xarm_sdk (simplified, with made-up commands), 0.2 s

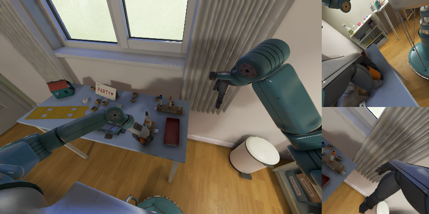R 565 -107 247, 0 0 -100, 100 0 0, 96, tips 15 -12 123, 21 106 124, 4 106 125. L 385 182 17, 0 0 -100, -12 99 0, 21, tips 15 -30 124, 23 -65 125, 6 -66 125. Base. Camera 167 23 547, 66 20 -73, 29 -96 0
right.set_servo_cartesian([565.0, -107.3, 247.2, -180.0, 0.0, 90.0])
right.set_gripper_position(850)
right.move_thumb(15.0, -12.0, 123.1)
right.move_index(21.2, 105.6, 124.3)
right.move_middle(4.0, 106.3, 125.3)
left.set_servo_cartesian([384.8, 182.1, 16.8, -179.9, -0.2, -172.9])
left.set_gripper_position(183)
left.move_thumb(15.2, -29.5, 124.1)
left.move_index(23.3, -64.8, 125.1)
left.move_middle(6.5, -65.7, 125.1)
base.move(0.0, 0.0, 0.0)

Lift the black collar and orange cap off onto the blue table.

right.set_servo_cartesian([565.2, -107.4, 247.2, -179.9, 0.0, 90.0])
left.set_servo_cartesian([384.6, 182.6, 15.7, -180.1, -0.2, -172.8])
left.set_gripper_position(51)
left.move_thumb(16.2, -40.5, 121.1)
left.move_index(22.3, -58.8, 123.1)
left.move_middle(6.5, -59.7, 122.1)
base.move(-0.1, 0.0, 0.0)
